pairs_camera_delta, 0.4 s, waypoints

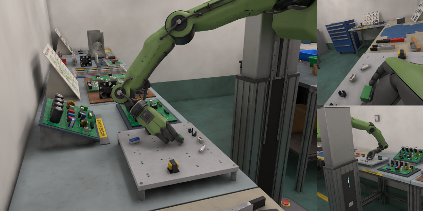R 59 101 925, 67 59 45, 33 31 -89, 25, tips 15 19 124, 15 75 125, 6 43 74, -10 40 66. Base. Camera 414, -2 -94 -33

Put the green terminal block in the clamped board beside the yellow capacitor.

position x=+1 y=+0 z=-1 rotation rx=+0.5 ry=-0.1 rz=-0.4 grip=-3 thumb thumb_x=+0 thumb_y=+3 thumb_z=+0 index index_x=+0 index_y=-4 index_z=+0 middle middle_x=-1 middle_y=+0 middle_z=+0 ring ring_x=+0 ring_y=+0 ring_z=-1 | base forward=+0 left=+0 turn_left=+0.1
